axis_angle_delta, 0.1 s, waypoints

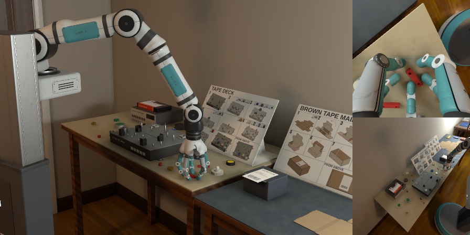R 360 -503 814, 0 0 -100, 23 97 0, 45, tips 0 -31 146, 29 -9 146, 18 25 146, -18 25 146, -30 -10 146. Base. Camera -980 -1398 1484, 78 57 -26, 59 -81 0

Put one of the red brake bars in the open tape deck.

position: -0.1 0.1 -0.2; rotation: 0.99 0.05 0.09 0.2; gripper: 4.6; thumb: 0.0 -0.1 0.0; index: 0.1 0.0 0.0; middle: 0.0 0.0 0.0; ring: 0.0 0.0 0.0; little: 0.0 0.0 0.0
base: 0.0 0.0 0.0
